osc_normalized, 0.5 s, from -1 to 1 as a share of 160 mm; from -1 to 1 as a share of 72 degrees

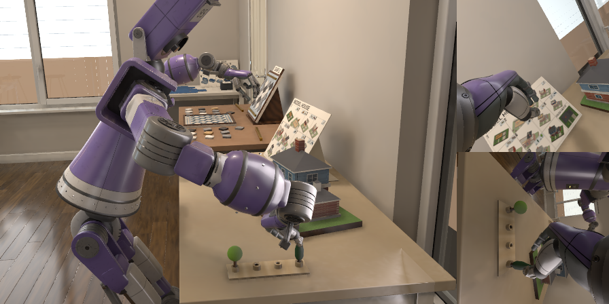R 390 -363 88, 49 42 -76, -64 77 0, 26, tips 15 19 124, 15 75 126, 7 44 75, -10 40 66. L 421 413 317, 40 -14 -91, -85 31 -42, 12, tips 14 -33 124, 23 -61 125, 6 -61 125, -10 -40 66. Base. Camera 150 -1354 592, 10 96 -27, 99 -11 -2

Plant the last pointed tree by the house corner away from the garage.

[0.078, 0.039, -0.091, 0.000, 0.000, 0.000, 0.47, 0.000, 0.000, 0.000, 0.000, 0.000, 0.000, 0.000, 0.000, 0.000, 0.000, 0.000, 0.000, 0.000, 0.000, 0.000, 0.000, 0.000, 0.000, 0.74, 0.000, 0.000, 0.000, 0.000, 0.000, 0.000, 0.000, 0.000, 0.000, 0.000, 0.000, 0.000, 0.000, 0.000, 0.000]
